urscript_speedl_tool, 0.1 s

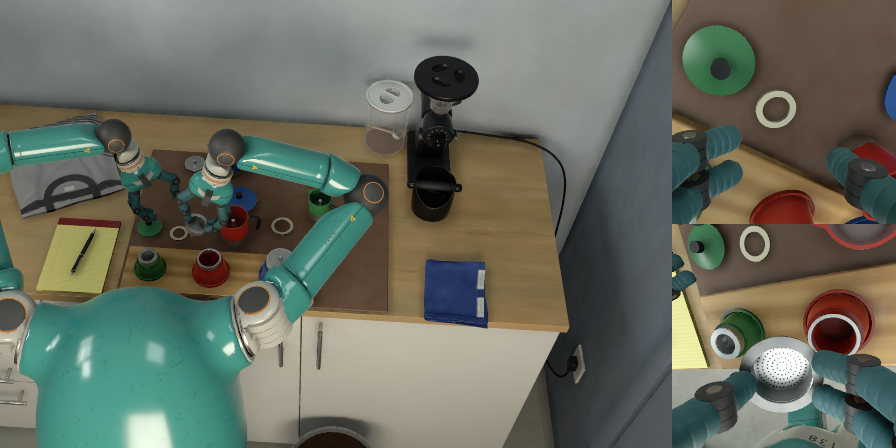R -235 1359 1092, -31 95 -2, 94 30 -18, 32, tips 0 -25 145, 12 24 146, -12 24 146. L -337 1436 1195, 31 95 1, 81 -27 52, 49, tips 0 34 146, 12 -33 147, -12 -32 146. Base. Camera 1551, 3 78 63, 100 -4 0

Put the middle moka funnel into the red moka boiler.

speedl(in_tool([-0.071, 0.058, 0.072, -0.87, 0.12, -0.61]), a=5) # right
rq_move(220) # right
set_thumb([0.000, 0.000, 0.000]) # right
set_index([0.000, 0.000, 0.000]) # right
set_middle([0.000, 0.000, 0.000]) # right
speedl(in_tool([-0.030, 0.032, 0.137, 0.69, 0.50, -0.78]), a=5) # left
rq_move(155) # left
set_thumb([0.000, 0.000, 0.000]) # left
set_index([0.000, 0.000, 0.000]) # left
set_middle([0.000, 0.000, 0.000]) # left
set_base([0.000, 0.000, 0.00])
